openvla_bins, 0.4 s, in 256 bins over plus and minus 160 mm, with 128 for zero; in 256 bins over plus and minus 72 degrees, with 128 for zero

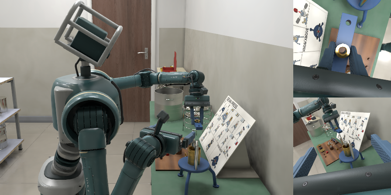R 84 105 899, 47 -16 87, 88 15 -45, 110. L 230 113 1327, 0 99 -12, -100 0 0, 28. Base. Camera 655, 0 -97 -26

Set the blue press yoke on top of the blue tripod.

128 128 128 128 128 128 255 103 100 54 128 128 128 1 128 128 128
